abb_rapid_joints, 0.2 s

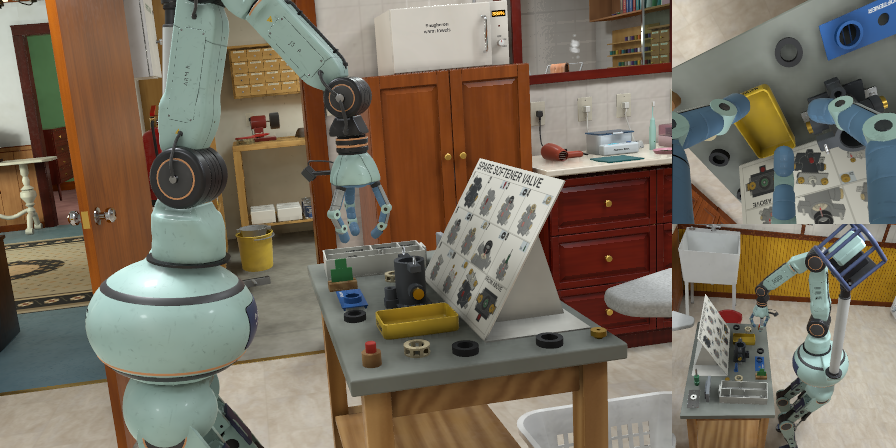R joints 22 0 133 5 40 -63, 286 -118 179, 0 1 -100, 80 60 1, 49, tips 0 -38 147, 26 15 147, -26 15 147. Torso joints 278. Base. Camera 99 -1384 449, 11 97 -19, 99 -13 -9
MoveAbsJ [22.5,-0.4,133.3,5.4,40.2,-63.2], vmax, fine, tool0;
g_MoveTo 48.9;
Set_thumb [0.0,-38.0,146.5];
Set_index [25.7,14.8,146.7];
Set_middle [-25.7,14.8,146.7];
Set_torso [278.3];
Set_base [0.0,0.0,0.0];

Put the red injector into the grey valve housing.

MoveAbsJ [30.6,4.6,132.0,6.7,37.3,-63.5], vmax, fine, tool0;
g_MoveTo 37.7;
Set_thumb [0.0,-26.0,146.5];
Set_index [22.7,12.8,146.7];
Set_middle [-22.7,12.8,146.7];
Set_base [-0.1,0.0,0.0];
